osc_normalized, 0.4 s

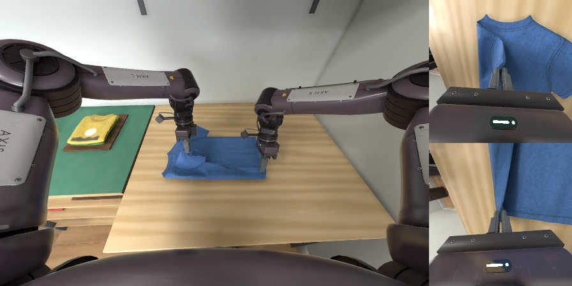R 432 -198 849, -45 1 -89, 89 -1 -45, 4. L 504 114 884, -29 0 -96, 96 -1 -29, 5. Base. Head 0 50. Camera 134 -1 1369, 64 0 -77, 0 -100 0

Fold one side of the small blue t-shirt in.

[0.044, 0.002, -0.058, 0.002, 0.085, -0.001, 1.00, 0.119, 0.002, -0.189, 0.001, 0.061, -0.001, 0.88, 0.000, 0.000, 0.000, 0.000, 0.000]
